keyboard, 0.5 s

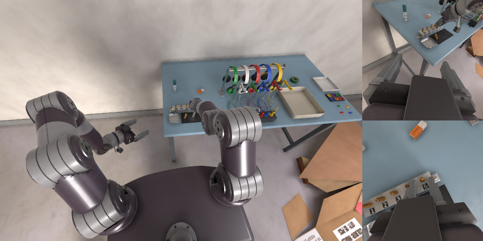R 112 794 630, 12 79 61, 98 -1 -18, 30. L -226 694 399, 58 45 68, 75 3 -66, 94. Camera 842, 0 84 54, 100 0 0

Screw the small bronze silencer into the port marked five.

R> r7 w8 k16 q16 l14 x1
